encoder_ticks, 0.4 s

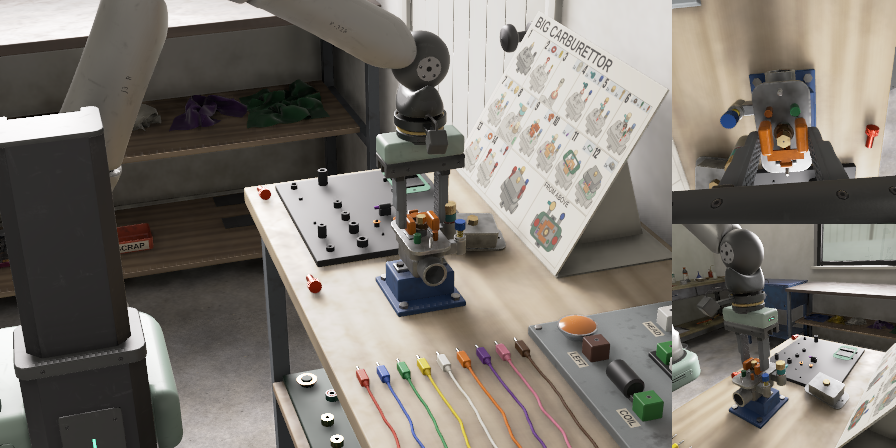R joints 91 18 1 105 0 57 89, 37 -476 974, 0 0 -100, -1 100 0, 45. Torso joints 462. Camera -1285 -23 1649, 87 -22 -44, -26 -96 -3
3083,2253,2055,3244,2048,2693,3064,45,462

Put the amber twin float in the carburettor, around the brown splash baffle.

3083,2255,2055,3247,2048,2689,3064,42,462
